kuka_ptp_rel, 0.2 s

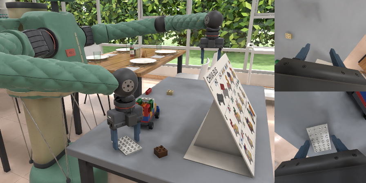R joints 111 76 -122 116 -91 77 77, 639 -488 759, 0 0 -100, 61 79 0, 74. L joints 98 30 -92 82 -84 93 -40, 897 102 926, 0 0 -100, 100 -4 0, 67. Torso joints 493. Base. Camera 874 -1083 1154, -29 90 -32, 95 30 -2

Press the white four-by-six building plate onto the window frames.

R: PTP_REL {A1 0.00, A2 -0.02, A3 0.03, A4 -0.06, A5 0.04, A6 0.02, A7 -0.05}
R: GRIP(44.7)
